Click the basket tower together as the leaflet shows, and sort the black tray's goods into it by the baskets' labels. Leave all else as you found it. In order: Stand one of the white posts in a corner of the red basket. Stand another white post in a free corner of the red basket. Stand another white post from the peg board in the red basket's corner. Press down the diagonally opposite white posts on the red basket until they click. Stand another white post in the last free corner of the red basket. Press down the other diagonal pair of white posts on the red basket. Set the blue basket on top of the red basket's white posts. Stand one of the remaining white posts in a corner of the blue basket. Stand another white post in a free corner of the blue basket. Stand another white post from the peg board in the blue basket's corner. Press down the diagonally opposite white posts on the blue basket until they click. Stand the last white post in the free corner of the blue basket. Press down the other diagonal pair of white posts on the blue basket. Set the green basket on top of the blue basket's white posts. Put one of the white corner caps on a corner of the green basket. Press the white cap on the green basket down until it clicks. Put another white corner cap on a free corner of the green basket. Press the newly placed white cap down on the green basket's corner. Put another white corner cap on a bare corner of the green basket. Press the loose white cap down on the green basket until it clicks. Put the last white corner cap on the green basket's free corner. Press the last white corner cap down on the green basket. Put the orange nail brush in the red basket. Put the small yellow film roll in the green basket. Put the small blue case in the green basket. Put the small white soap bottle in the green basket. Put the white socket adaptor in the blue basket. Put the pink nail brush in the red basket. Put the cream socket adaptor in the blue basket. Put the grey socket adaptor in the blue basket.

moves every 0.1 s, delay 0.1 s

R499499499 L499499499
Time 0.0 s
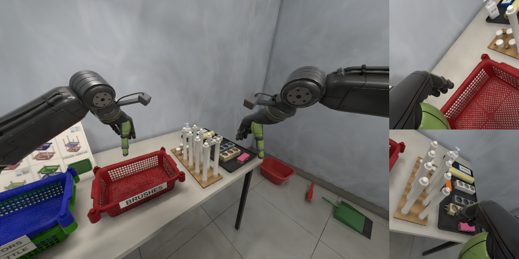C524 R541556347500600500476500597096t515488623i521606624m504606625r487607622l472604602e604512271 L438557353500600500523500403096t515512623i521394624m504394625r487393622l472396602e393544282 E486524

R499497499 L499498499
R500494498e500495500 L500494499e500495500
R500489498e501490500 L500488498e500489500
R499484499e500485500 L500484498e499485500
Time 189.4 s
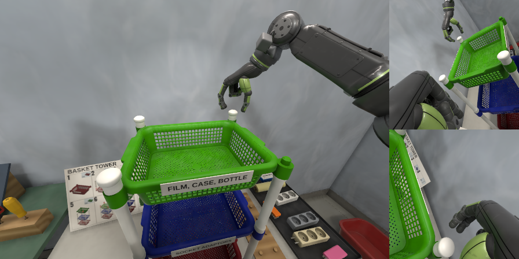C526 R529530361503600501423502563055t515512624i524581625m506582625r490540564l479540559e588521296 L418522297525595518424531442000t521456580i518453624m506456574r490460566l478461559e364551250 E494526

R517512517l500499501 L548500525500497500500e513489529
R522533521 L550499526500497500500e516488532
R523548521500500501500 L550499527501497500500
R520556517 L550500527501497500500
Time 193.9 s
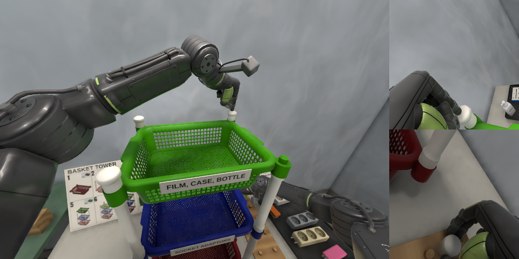C526 R558673373500600500423500563029t516523624i523567625m506567625r490540566l478539560e596588298 L527532360522594526440534427000t521456580i516444627m506456574r490460566l478461559e437523299 E494526

Ri500496500m500501499 Li502511497
Rt500501500i500501500m500499500 Li502513497
Rt501509498i500498499m500495499l501500499 Li503516495
Rt501514497i499496498m500493498r500500497l501500497 Li503517495
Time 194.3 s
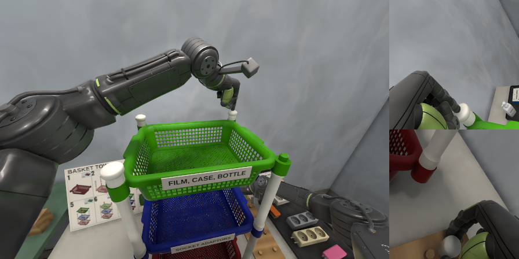C526 R558673373500600500423500563029t515522624i524564625m506566625r490540566l478539560e596588298 L528533360522594527440535428000t521456580i515441627m506456574r490460566l478461559e437523299 E494526

Rt501511498 Li502514495
Rt501512498i499495499r500500497l501500497 Li502513495
R499499501t501514497i499494499m500493498r500500497l501501497
R498499502
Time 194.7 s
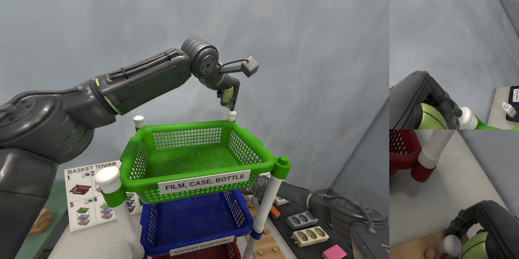C526 R558673373500600500423500563025t516524624i523564625m506565625r490540563l479539557e596588298 L528532360522594527440535428000t521456580i517450625m506456574r490460566l478461559e437523299 E494526

Ri499493498m500492497r500500497l500500498
Rt501515496r500500497l500500498
Rl500500498
Rt501516496m499492497r499501498l500501498 Li502511495
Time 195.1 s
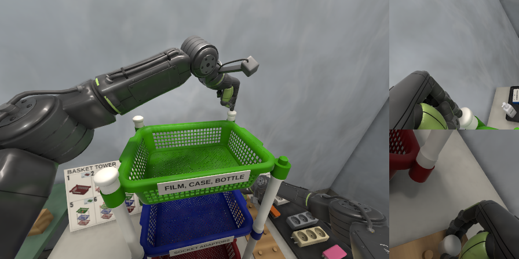C526 R557673374500600500423500563025t516525624i523564625m507565625r491540559l479539554e595588298 L528532360523594527440535428000t521456580i517451625m506456574r490460566l478461559e437523299 E494526

R499496499m499491497 L499517500
R499488499t501517496i499493498r499501499l500501499 L500504502e511496498
R500478499r500501499l500501499 L501493503i502512495e516491495
R500467496500498499500 L500482501i502513494
